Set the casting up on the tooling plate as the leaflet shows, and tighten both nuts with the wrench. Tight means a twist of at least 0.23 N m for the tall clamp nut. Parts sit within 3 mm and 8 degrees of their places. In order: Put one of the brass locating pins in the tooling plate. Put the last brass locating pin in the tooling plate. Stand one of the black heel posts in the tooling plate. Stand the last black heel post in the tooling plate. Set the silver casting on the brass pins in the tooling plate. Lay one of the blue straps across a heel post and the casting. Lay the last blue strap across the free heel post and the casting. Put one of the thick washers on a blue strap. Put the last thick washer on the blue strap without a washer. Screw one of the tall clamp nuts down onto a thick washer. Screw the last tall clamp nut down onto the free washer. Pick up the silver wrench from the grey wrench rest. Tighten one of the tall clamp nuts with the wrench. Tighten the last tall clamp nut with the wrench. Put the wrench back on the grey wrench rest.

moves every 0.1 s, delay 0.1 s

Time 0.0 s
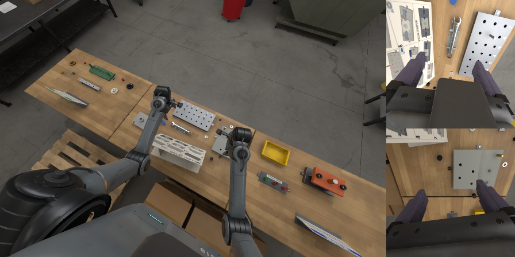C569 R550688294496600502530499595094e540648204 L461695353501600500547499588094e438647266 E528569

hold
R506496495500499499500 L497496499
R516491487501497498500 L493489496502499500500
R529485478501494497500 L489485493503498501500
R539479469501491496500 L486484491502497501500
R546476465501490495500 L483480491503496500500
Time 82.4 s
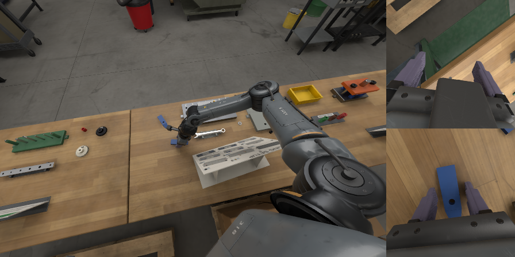C563 R476693323465594502505500600047e567596333 L384668185466594506419468550094e483652160 E459563

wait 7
R500500499
hold
hold
hold
R500487500
R500472502
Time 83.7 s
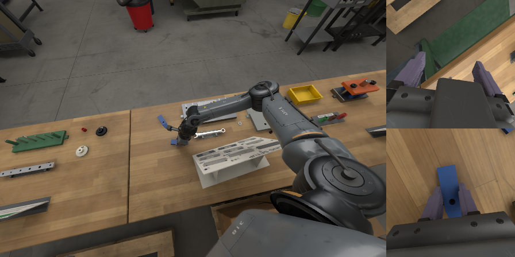C563 R476693323465594502505500600032e567596333 L384668185466594506419468550094e483652160 E459563

R502458509500499500500
R506451517500498500500
R512455529500496500500
R517466539500495499500
R520478547500494500500
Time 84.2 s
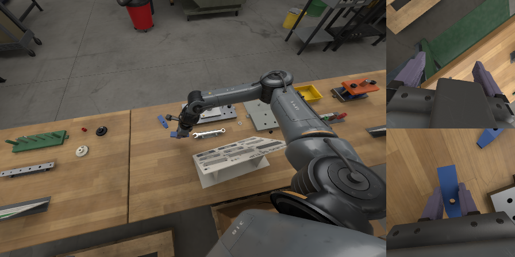C563 R479672330465594500502500600032e574585335 L384667185466594506419468550094e483652160 E459563

R521488551500493500500
R522495552500493500500e509490500
R521497552501493500500e503489501
R521499551501493500500
R520500548501494501500
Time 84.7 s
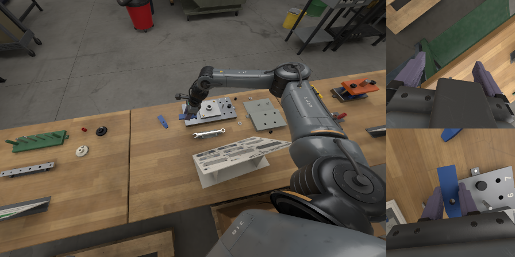C563 R492666360466594495487500599032e579578336 L384668185466594506419468550094e483652160 E459563

R516504538501495501500
R511508526500497500500
R505511513
R501512504
R501507500
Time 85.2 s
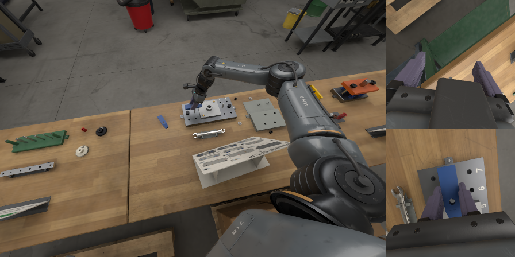C563 R498670375466594493481501598032e576579336 L384668185466594506419468550094e483652160 E459563

R500502500
R500499501
R500499500500499500500
hold
hold
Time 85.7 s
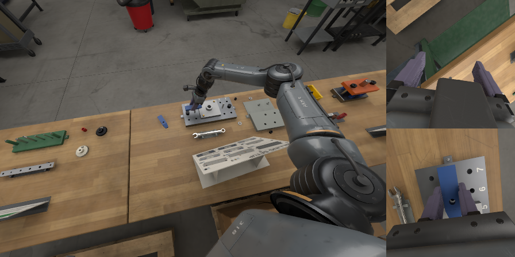C563 R498672375466594493480500598032e575580336 L384668185466594506419468550094e483652160 E459563

hold
R500501501
R500503501
R500504500
R500504500
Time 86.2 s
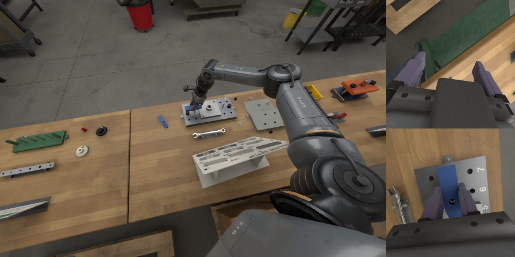C563 R498673375466594493480500598032e575580336 L384668185466594506419468550094e483652160 E459563

R500504501
R500504501
R500504500
R500504500
R500504500
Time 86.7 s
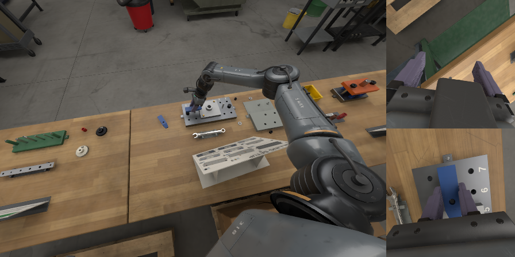C563 R498676375466594493480500598032e574582336 L384668185466594506419468550094e483652160 E459563

R500504501
R500505501
R500504500
R500504500
R500504501
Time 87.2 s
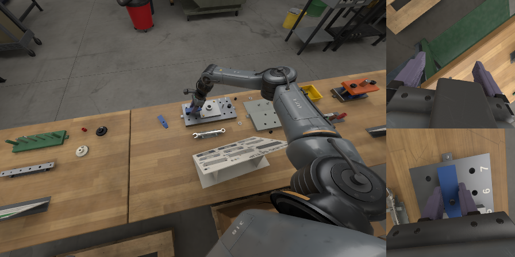C563 R498679375466594493480500598032e573583336 L384668185466594506419468550094e483652160 E459563

R500504501
R500504500
hold
hold
hold
R500500500500501500514
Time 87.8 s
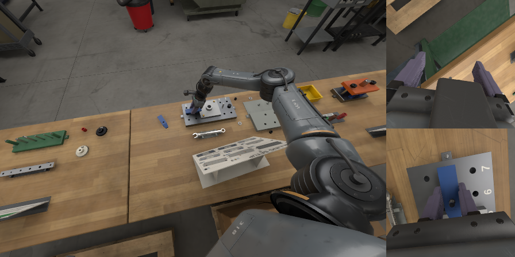C563 R498681375466594493480500598032e573584335 L384668185466594506419468550094e483652160 E459563

hold
hold
hold
hold
hold
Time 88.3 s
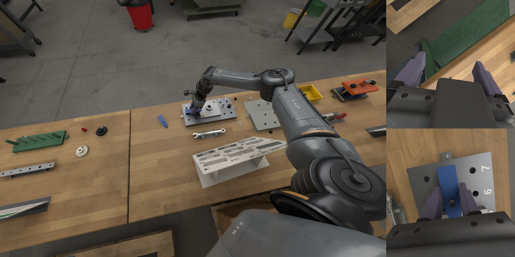C563 R498681375466594493481500598046e573584335 L384668185466594506419468550094e483652160 E459563

R499498500
R494488498500504499500
R485479495500510498510
R471480490500520498500
R458487485500529497500
